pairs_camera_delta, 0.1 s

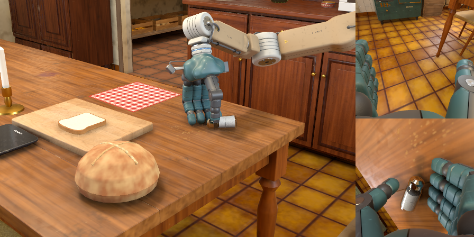R 94 -11 1313, 12 99 -3, -27 6 96, 58, tips 0 -44 180, 43 40 182, 14 40 182, -14 40 182, -43 40 182. L 642 313 883, -88 41 -23, -40 -40 82, 156, tips 0 97 180, 43 -93 183, 14 -93 183, -14 -93 183, -43 -93 183. Camera 1280, 0 -93 -37

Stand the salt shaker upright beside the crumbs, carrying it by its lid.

R: position x=-1 y=+3 z=+4 rotation rx=-0.3 ry=-0.3 rz=+0.3 grip=+9 thumb thumb_x=+0 thumb_y=-1 thumb_z=+0 index index_x=+0 index_y=+1 index_z=+0 middle middle_x=+0 middle_y=+3 middle_z=+2 ring ring_x=+0 ring_y=+9 ring_z=+2 little little_x=+0 little_y=+17 little_z=+1 | L: position x=+0 y=+0 z=+0 rotation rx=-0.1 ry=+0.0 rz=+0.0
